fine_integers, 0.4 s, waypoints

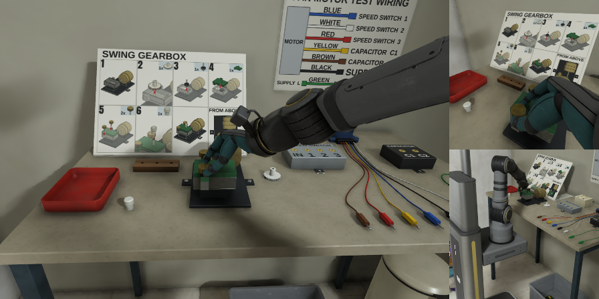R 395 315 941, -5 64 -77, 99 12 3, 10, tips 12 23 104, 13 54 105, 5 36 59. Base. Camera -33 319 1179, 90 -8 -42, -7 -100 4
39543,31525,94108,-16857,-19317,-6505,1012,1228,2270,10390,1313,5436,10509,517,3648,5938,0,0,0

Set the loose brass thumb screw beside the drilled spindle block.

40022,32049,96439,-16898,-19296,-6521,0,1353,3552,10045,1471,4286,10177,519,3653,5578,18,24,5
